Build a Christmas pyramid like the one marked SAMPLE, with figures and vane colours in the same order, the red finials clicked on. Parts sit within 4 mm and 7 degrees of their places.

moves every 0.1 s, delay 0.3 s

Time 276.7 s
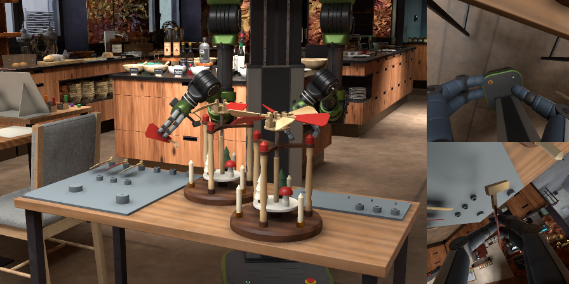C512 R455589727448556436545454423000t500492644i512505646m488506645e508589824 L575605758491599486404496529040t500529629i512472631m488472630e620590833

R517478478469518469500
R517478478471518467500
R517477479473518465500
R516475479476518463500
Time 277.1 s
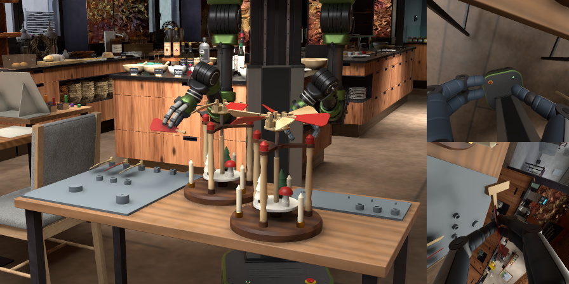C512 R461580718449543425506415447000t500492644i512505646m488506645e507589820 L575605757491599486404496529040t500529629i512472631m488472630e620590833

R516473479478518462500
R516469479481517460500
R517466480483516459500
R518462481486515457500
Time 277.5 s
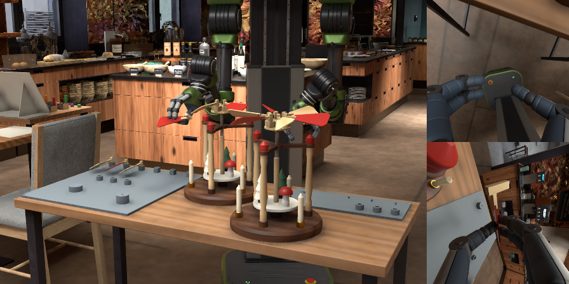C512 R467572710450541424461411477000t500492644i512505646m488506645e505588813 L575605757491599486404496529040t500529629i512472631m488472630e620590833

R520458482489513456500t500515493i500485493
R522456485493511454500
R525456488496509454500
R527459493501507453500
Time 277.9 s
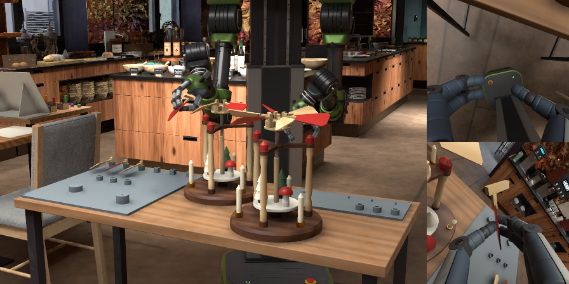C512 R472562704456549425426433500000t500492644i512505646m488506645e502585805 L575605757491599486404496529040t500529629i512472631m488472630e620590833

R529463496506505454500
R530469500511504454500
R530476502515503455500
R529482504519503456500
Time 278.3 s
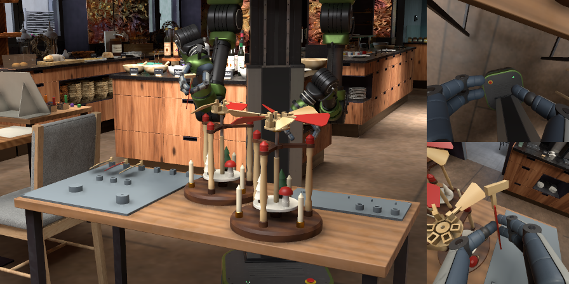C512 R480548700478564427403480512000t500492644i512505646m488506646e495579792 L575605757491599486404496529040t500529629i512472631m488472630e620590833

R529488505522502458500
R529492507524500459500
R529494509525498459500
R531498513525495460500
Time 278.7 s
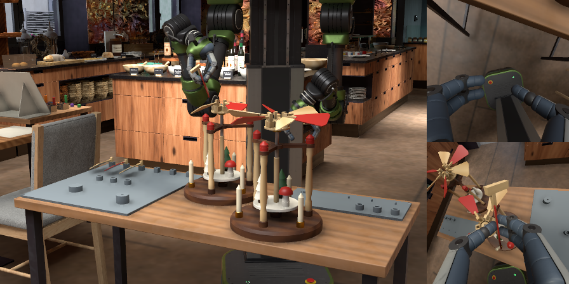C512 R492541700517580442407533518000t500492644i512505646m488506646e487572782 L575605757491599486404496529040t500529629i512472631m488472630e620590834

R532503517523493461500
R531512520520491464500
R528520520515491468500
R522525517510493476500
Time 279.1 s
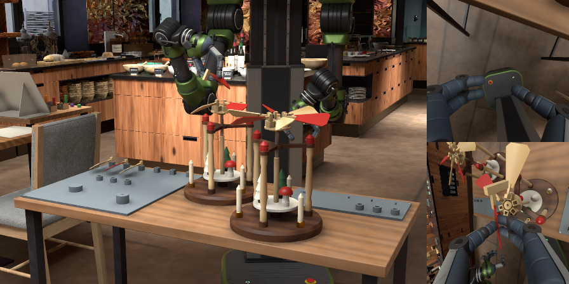C512 R503540704556576467429564529000t500492644i512505646m488506646e485571782 L575605757491599486404496529040t500529629i512472631m488472630e620590834

R515526512507495484500
R509518508
R504510504502499496500
hold
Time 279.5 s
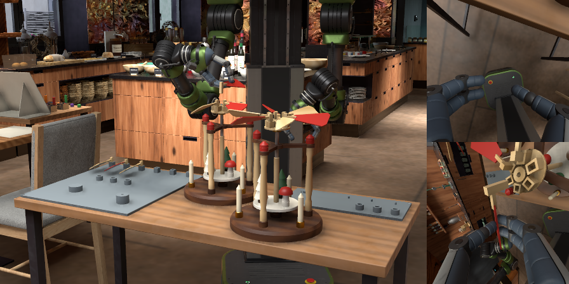C512 R511547710579559483449579534000t500492644i512505646m488506646e489577790 L575605758491599486404496529040t500529629i512472631m488472630e620590834

hold
hold
R501499501499500500500
hold
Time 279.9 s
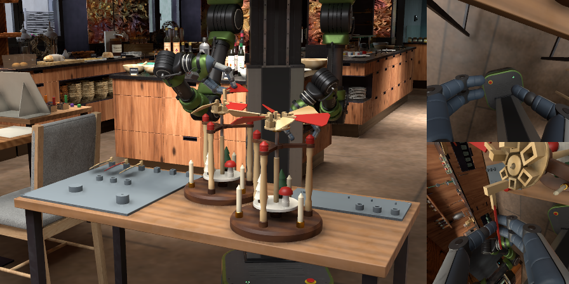C512 R512550711581556484451580535000t500492644i512505646m488506646e490578792 L575605757491599486404496529040t500529629i512472631m488472630e620590834

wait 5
R501499502
hold
hold
R501499501
hold
hold
R503501501503501502500
R504502501505502504500
R504503501
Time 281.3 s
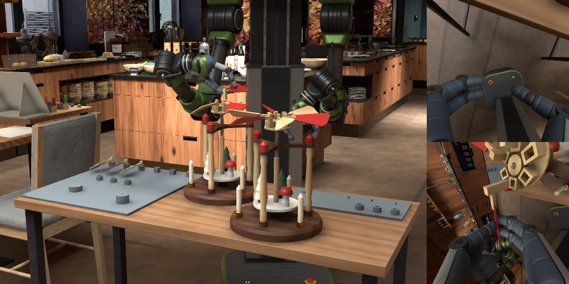C512 R512550711581556484451580535000t500492644i512505646m488506646e490578792 L575605757491599486404496529040t500529629i512472631m488472630e620590834

R503504502503502502500
R502505502501501501500
R501506502i500485492
R501507501
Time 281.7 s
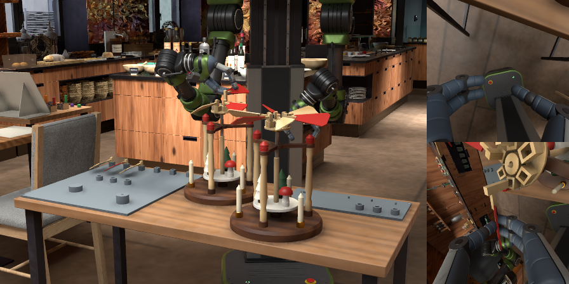C512 R513551711579559485450577539000t500492644i512505646m488506646e491578792 L575605757491599486404496529040t500529629i512472631m488472630e620590833

R501508501
R501508501
R501507502
R503505501500503500500
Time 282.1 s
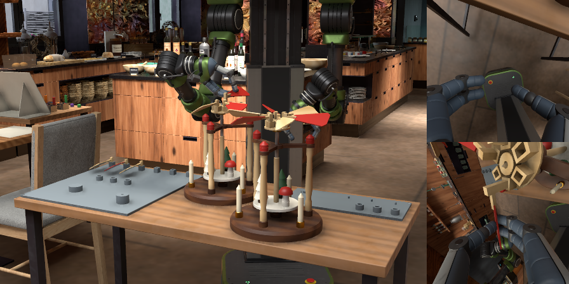C512 R513553711579560485449577540000t500492644i512505646m488506646e491579793 L575605758491599486404496529040t500529629i512472631m488472630e620590834

R505502500500507500500
R508500498500512500500
R511499496500517500500
R512499495500520500500
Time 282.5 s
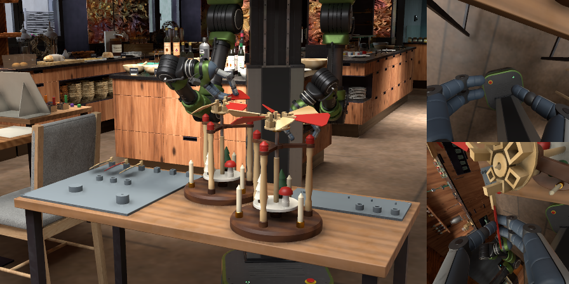C512 R514555711579560484450577540000t500492644i512505646m488506646e492580794 L575605757491599486404496529040t500529629i512472631m488472630e620590833

R513499494500521500500
R512499493499521500500
R511499492499521500500
R511499491499521500500
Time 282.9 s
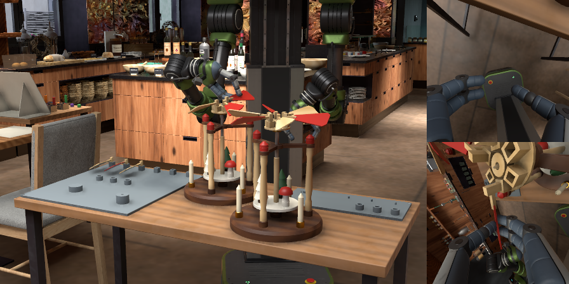C512 R517556709574560470458576549000t500492644i512505646m488506646e496583800 L575605758491599486404496529040t500529629i512472631m488472630e620590833

R510499491500521500500
R510500491500521500500
R509500490500522500500
R508500490499522500500
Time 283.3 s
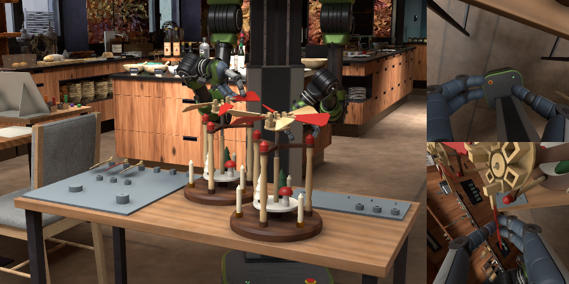C512 R520556706565560453471577558000t500492644i512505646m488506646e501586808 L575605757491599486404496529040t500529629i512472631m488472630e620590833

R507500490499521500500
R506500491499517500500
R504500493499513500500
R503499496499508500500
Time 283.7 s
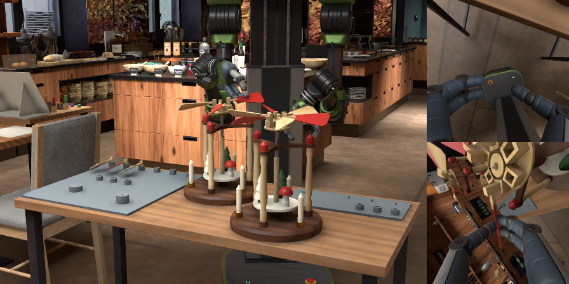C512 R523556701551560439486576563000t500492644i512505646m488506646e506588814 L575605758491599486404496529040t500529629i512472631m488472630e620590833

R501499499
hold
hold
hold
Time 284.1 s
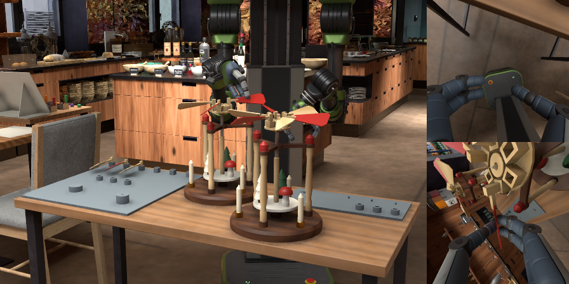C512 R524556699542560431495577564000t500492644i512505646m488506646e508588817 L575605757491599486404496529040t500529629i512472631m488472630e620590833

hold
hold
hold
hold
Rt500513494i500487493m500490495
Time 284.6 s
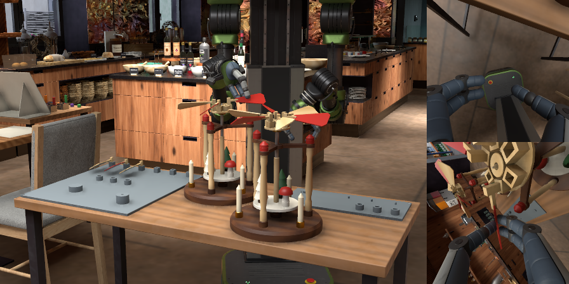C512 R524556699541559431496577564000t500492644i512505646m488506646e508588817 L575605757491599486404496529040t500529629i512472631m488472630e620590833

R500499502t500505498i500495497m500496498
Rt500499500i500501500m500501500
R500498502t500498500i500502500m500502500
R500498502t500497500i500503500m500503500
R499497504t500496500i500503500m500504500
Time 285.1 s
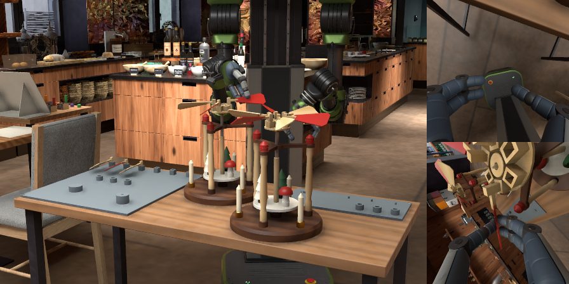C512 R524556699541559431496577564000t500491644i512505646m488507646e508588817 L575605757491599486404496529040t500529629i512472631m488472630e620590833

R496495508t500494500i500508500m500506500
R493491515500500501500t500496500
R485489521501501506500t500498501
R478488526501502512500t500499501m500502501
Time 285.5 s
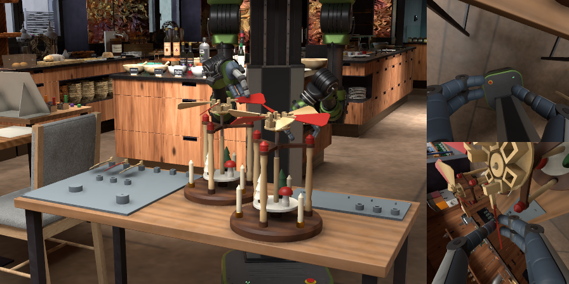C512 R524556699541559431496577564004t500488644i512508646m488510646e508588817 L575605757491599486404496529040t500529629i512472631m488472630e620590833

R471493523503504521500
R468500518505505529500
R465507513506506534500
R463512510507506537500
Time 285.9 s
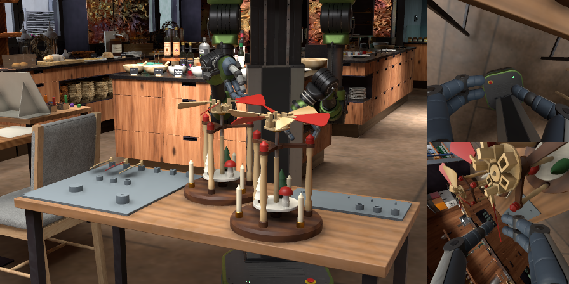C512 R519553705537562431492576564014t500484645i512515646m488514646e508589819 L575605757491599486404496529040t500529629i512472631m488472630e620590833

R463515510507505538500
R463516511507504538500
R465517513507502538500
R467517513508501538500
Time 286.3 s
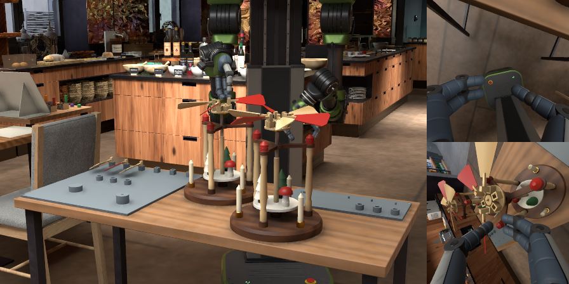C512 R506555710504575434468563570014t500484645i512515646m488515647e507588817 L575605757491599486404496529040t500529629i512472631m488472630e620590833

R469517513508499538500
R471515513509497538500
R473515514510496537500
R473514514511495536500
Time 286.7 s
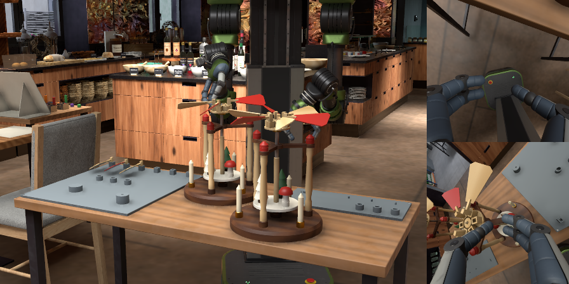C512 R494561714473575440449542575014t500484645i512515646m488515647e508589819 L575605758491599486404496529040t500529629i512472631m488472630e620590833

R474514513513495536500
R475513513514494536500
R477514513516493535500
R478514513517493534500
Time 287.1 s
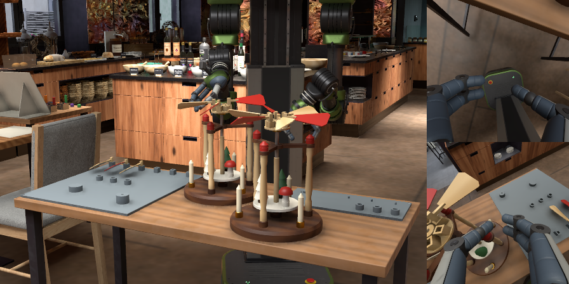C512 R484566718445564446435508576014t500484645i512515646m488515647e509589825 L575605757491599486404496529040t500529629i512472631m488472630e620590833

R479515513518492533500
R480516513519491532500
R482517513521491531500
R483518512522490530500
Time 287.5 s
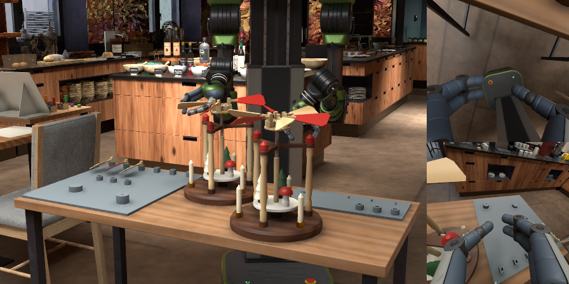C512 R474571722425544451435463567014t500484645i512515646m488515647e510590832 L575605757491599486404496529040t500529629i512472631m488472630e620590833

R485519512523490529500
R485519511523490527500
R487517510522491524500
R489515508520492521500
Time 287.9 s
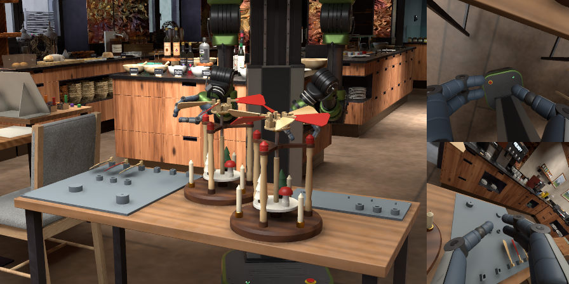C512 R469575726418529451446432550014t500484645i512515646m488515647e510590837 L575605758491599486404496529040t500529629i512472631m488472630e620590833

R492511507516493516500
R495508505511495511500
R497504503506497506500
R499501502503499503500
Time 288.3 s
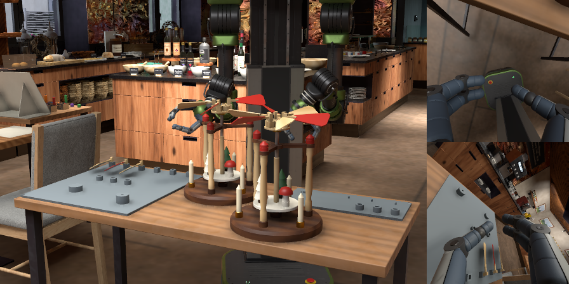C512 R464581729417517448466409525014t500484645i512515646m488515647e510589842 L575605758491599486404496529040t500529629i512472631m488472630e620590833

hold
hold
hold
R499501502502499502500
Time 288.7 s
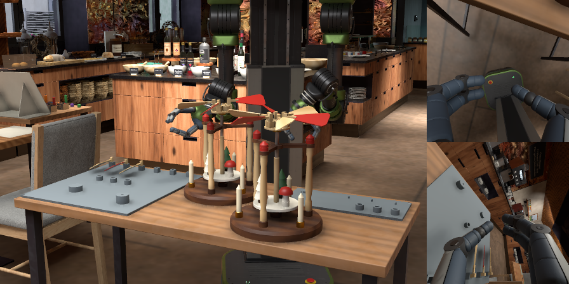C512 R463583730418514445474404514014t500484645i512515646m488515647e511589843 L575605758491599486404496529040t500529629i512472631m488472630e620590833

R497503503505498505500
R495507504510496510500
R493509505515494514500
R491513506520492518500
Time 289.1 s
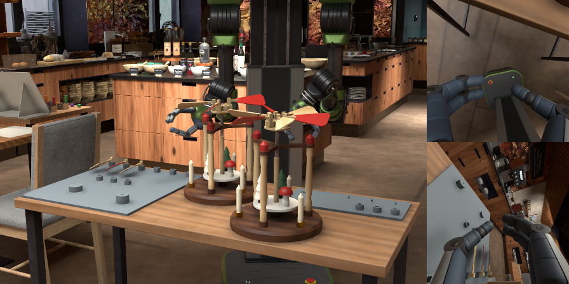C512 R463583730418514445475404512014t500484645i512515646m488515647e511589843 L575605757491599486404496529040t500529629i512472631m488472630e620590833

R488515507524490520500
R487517507527489521500
R487517507529489522500
R486517508530490521500
